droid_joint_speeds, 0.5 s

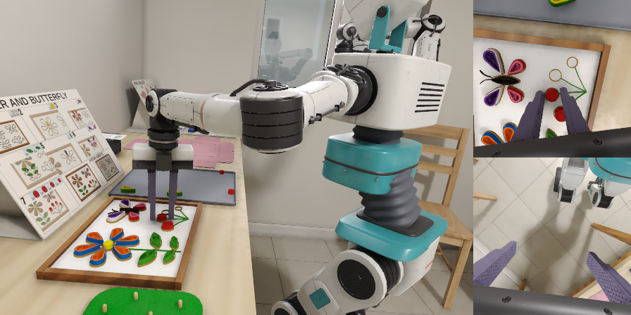R joints -16 138 45 123 -42 80 -125, 312 -203 273, 0 0 -100, 0 100 0, 128. L joints 109 111 -114 112 -99 87 -24, 264 544 27, 0 0 -100, -44 -90 0, 30. Torso joints 320. Base. Camera -318 856 370, 71 -65 -28, -65 -75 9

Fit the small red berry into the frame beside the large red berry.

[0.00, 0.00, 0.00, 0.00, 0.00, 0.00, 0.00, 0.00, 0.00, 0.00, 0.10, 0.03, 0.03, 0.10, 0.02, 0.80, 0.000, 0.000, 0.000, 0.000]
